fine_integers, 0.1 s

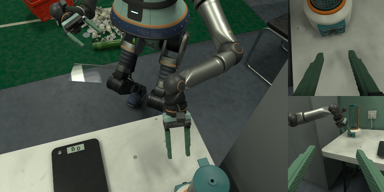R 374 -62 206, 28 96 -7, 94 -28 -18, 80. L 595 424 86, 48 37 -79, 61 -79 0, 48. Camera 943 486 824, -54 -29 -79, -48 88 0
37364,-6211,20564,-15312,-9501,-12456,8000,59473,42374,8643,-26411,-9042,-9019,4799

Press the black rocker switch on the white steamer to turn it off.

37373,-6212,20553,-15320,-9499,-12455,8000,58560,41539,10743,-26410,-9044,-9019,7999
